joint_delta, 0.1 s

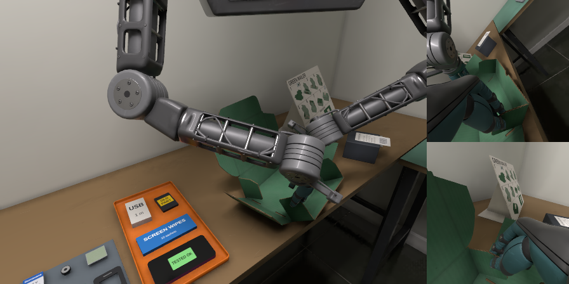R joints -28 40 -70 105 -69 -75 152, 112 -147 74, 36 28 -89, 76 -64 11, 0, tips 17 42 124, 25 55 126, 6 52 124, -10 43 56. L joints -19 17 -110 87 -65 -78 69, -136 -45 82, 20 17 -96, -64 77 0, 0, tips 15 -38 126, 24 -54 126, 6 -53 126, -10 -40 66. Torso joints 596. Base. Camera -587 214 513, 88 -10 -46, -13 -99 -4

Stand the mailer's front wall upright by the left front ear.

R502496500494504501495500t494531483i493477489m499490495r500500500 L532551510564533554515500t503474487i497511494m499510493r500500497 B500500500
